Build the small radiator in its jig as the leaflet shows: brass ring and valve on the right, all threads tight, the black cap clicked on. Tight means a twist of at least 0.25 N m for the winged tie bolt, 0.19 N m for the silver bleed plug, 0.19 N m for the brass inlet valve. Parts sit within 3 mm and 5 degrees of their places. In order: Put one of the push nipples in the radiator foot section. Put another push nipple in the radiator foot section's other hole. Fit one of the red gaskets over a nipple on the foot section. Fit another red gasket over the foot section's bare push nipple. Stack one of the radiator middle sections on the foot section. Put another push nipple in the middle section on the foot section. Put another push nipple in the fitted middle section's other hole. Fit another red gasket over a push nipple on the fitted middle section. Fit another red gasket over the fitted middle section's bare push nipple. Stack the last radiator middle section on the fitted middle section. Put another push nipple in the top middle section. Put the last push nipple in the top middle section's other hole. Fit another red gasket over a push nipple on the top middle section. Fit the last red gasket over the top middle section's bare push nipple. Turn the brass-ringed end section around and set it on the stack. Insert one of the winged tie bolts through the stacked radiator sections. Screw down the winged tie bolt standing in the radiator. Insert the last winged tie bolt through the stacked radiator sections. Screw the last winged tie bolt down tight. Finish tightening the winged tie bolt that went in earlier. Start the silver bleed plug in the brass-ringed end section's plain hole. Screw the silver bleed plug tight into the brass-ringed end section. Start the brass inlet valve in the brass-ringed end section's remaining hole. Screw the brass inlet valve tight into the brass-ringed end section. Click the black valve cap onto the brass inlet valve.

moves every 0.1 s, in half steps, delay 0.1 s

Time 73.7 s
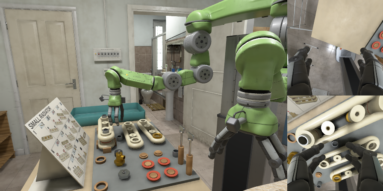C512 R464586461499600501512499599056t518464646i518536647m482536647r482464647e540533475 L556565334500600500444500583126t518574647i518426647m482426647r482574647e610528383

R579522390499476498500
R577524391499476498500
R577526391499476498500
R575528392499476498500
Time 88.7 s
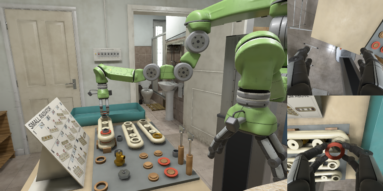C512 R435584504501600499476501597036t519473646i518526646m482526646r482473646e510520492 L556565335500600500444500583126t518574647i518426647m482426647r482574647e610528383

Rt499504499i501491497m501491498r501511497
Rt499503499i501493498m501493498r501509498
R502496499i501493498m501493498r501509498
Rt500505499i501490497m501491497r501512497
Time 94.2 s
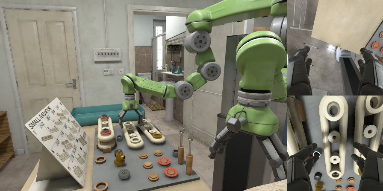C512 R478596480500600500597500524093t518446647i518554647m482554647r482446647e554546481 L556565334500600500444500583126t518574647i518426647m482426647r482574647e610528383

hold
hold
hold
hold
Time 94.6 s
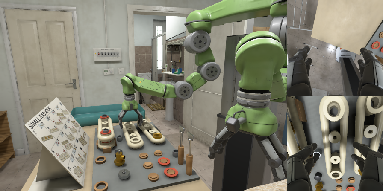C512 R478596480500600499597500524093t518446647i518554647m482554647r482446647e554546481 L556565334500600500444500583126t518574647i518426647m482426647r482574647e610528383

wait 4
R501500502
hold
hold
R500498500
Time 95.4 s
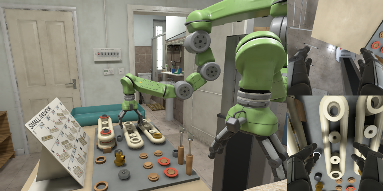C512 R478596480500600499597500524093t518446647i518554647m482554647r482446647e554546481 L556565334500600500444500583126t518574647i518426647m482426647r482574647e610528383

hold
R503504500
R503528500e504506499
R502552499501500502500e506512498
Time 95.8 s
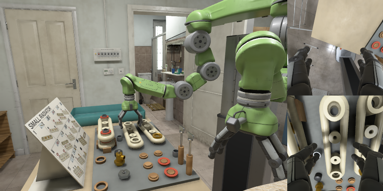C512 R478597480500600499597500524093t518446647i518554647m482554647r482446647e554546481 L556565334500600500444500583126t518574647i518426647m482426647r482574647e610528383

R502558499e506516498
R503548500t500505500i500498500m500498500r500503500e504518499 Le499498498
R503528500t500507500i500492500m500492500r500508500
R503510500i500490500m500490500r500510500
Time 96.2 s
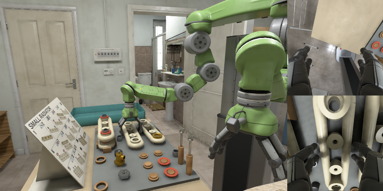C512 R478608480500600500597500524089t518448647i518553647m482553647r482447647e555549481 L556565334500600500444500583126t518574647i518426647m482426647r482574647e610528383

Rt500502500i500496500m500496500r500505500
Ri500495500m500495500r500506500
Rt500511500i500480499m500480499r500520499
Rt500521498i500466495m500466495r500534495
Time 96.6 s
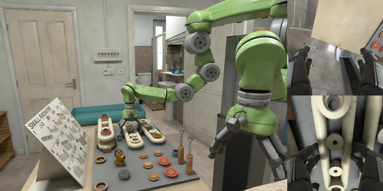C512 R478608480500600500597500524081t518452647i518548647m482548647r482452647e555550481 L556565334500600500444500583126t518574647i518426647m482426647r482574647e610528383

Rt500524497i500462493m500462493r500539492
hold
R501496502
R501478502
R498454501i500464493m500464493
R486426500
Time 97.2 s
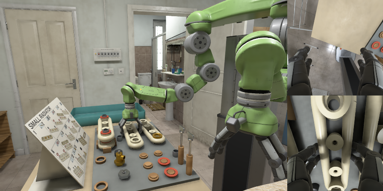C512 R478608480500600500597500524079t518453647i518547647m482547647r482453646e555550481 L556565334500600500444500583126t518574647i518426647m482426647r482574647e610528383

R472408498t500522498i500465494m500465494r500537493
R454406498
R439418497
R424432497
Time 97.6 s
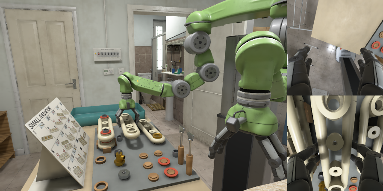C512 R473592480500600500597500525079t518453647i518547647m482547647r482453647e549543481 L556565334500600500444500583126t518574647i518426647m482426647r482574647e610528383

R417440498
R414452497
R413462498
R417480498
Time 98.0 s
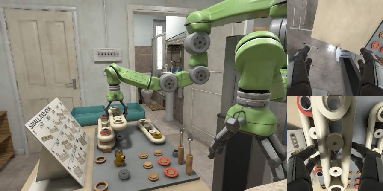C512 R453580479501600500597499524079t518453647i518547647m482547647r482453647e526532480 L556565334500600500444500583126t518574647i518426647m482426647r482574647e610528384

R430490498
R460496499
hold
hold
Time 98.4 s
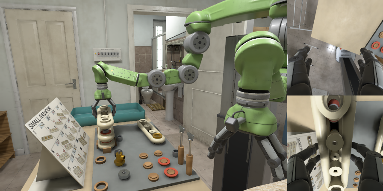C512 R441579479501600500597499524079t518453647i518547647m482547647r482453647e517529480 L556565334500600500444500583126t518574647i518426647m482426647r482574647e610528384

R507492500
hold
hold
R502494499
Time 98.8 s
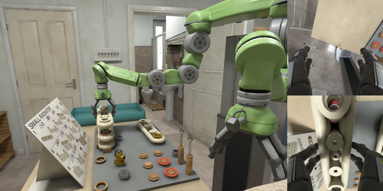C512 R441579479500600500597500524079t518453647i518547647m482547647r482453647e517529480 L556565334500600500444500583126t518574647i518426647m482426647r482574647e610528384

hold
hold
R506492498
hold
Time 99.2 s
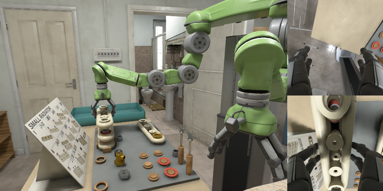C512 R440579479500600500597500524079t518453647i518547647m482547647r482453647e517529480 L556565334500600500444500583126t518574647i518426647m482426647r482574647e610528384

hold
hold
hold
hold
R503508500
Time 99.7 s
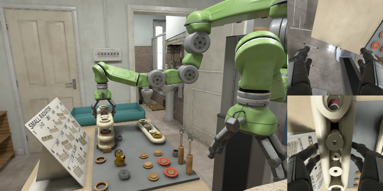C512 R441579479500600500597500524079t518453647i518547647m482547647r482453647e518529480 L556565334500600500444500583126t518574647i518426647m482426647r482574647e610528384

R504522499499500498500
R504526499
R503518500
R504508499
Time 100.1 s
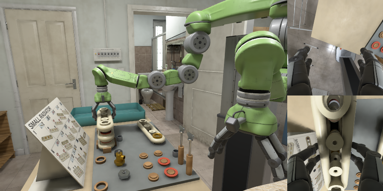C512 R441584479501600500597499524079t518453647i518547647m482547647r482453647e517531480 L556565334500600500444500583126t518574647i518426647m482426647r482574647e610528384

hold
hold
hold
R504498499t500516499i500473497m500473497r500528497
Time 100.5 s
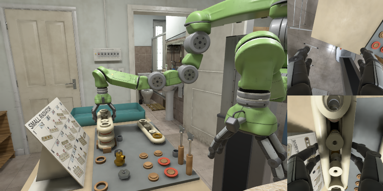C512 R441585479500600500597500524079t518453647i518547647m482547647r482453646e518532480 L556565334500600500444500583126t518574647i518426647m482426647r482574647e610528384

R504500499t500506500i500491500m500491500r500510500
Rt500499500i500501500m500501500r500499500
Rt500499500i500501500m500501500r500499500
Rt500499500i500502500m500502500r500499500
Rt500498500i500502500m500502500r500499500
Rt500494500i500505500m500505500r500495500
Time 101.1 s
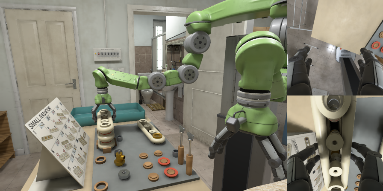C512 R441585479500600500597500524085t518450647i518550647m482550647r482450647e517532480 L556565334500600500444500583126t518574647i518426647m482426647r482574647e610528384

Rt500493500i500506500m500506500r500493500
Rt500496500r500495500
hold
R503496500
R503480500
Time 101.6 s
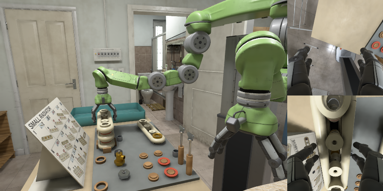C512 R441586479501600500597499524096t518444647i518556647m482556647r482444647e517532480 L556565334500600500444500583126t518574647i518426647m482426647r482574647e610528384

R503462500t500506500i500498500m500498500r500503500
R505454507501504502500t500512500i500492500m500492500r500508500
R513454515501510502500t500514500i500489500m500489500r500512500
R529454526500524500500t500508500i500489500m500488500r500512500
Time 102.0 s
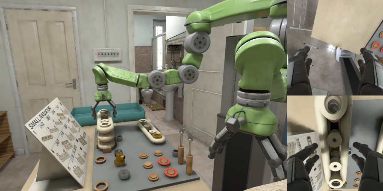C512 R441579480500600500597500523083t518453647i518551647m482551647r482449647e518529481 L556565334500600500444500583126t518574647i518426647m482426647r482574647e610528384

R546458533499540498500i500488500m500488500r500512500
R560472526499554498500t500501500i500488500m500488500r500512500
R567486511502560499500t500504500i500488500m500488500r500512500
R567504494500564497500t500507500i500495500m500495500r500505500
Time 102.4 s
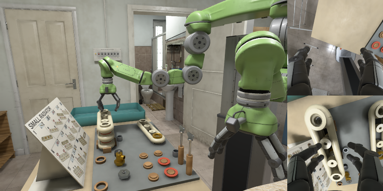C512 R449572485499600499600501498065t518458647i518539647m482539647r482462647e524529483 L556565334500600500444500583126t518574647i518426647m482426647r482574647e610528384

R560518481500564497500t500511500i500495500m500495500r500504500e551520493
R553532472500564497500t500506499i500491498m500491498r500509498
R547542466500564497500t500501500i500498500m500498500r500502500
R539554462499564498500t500502500i500498500m500498500r500502500e538538488
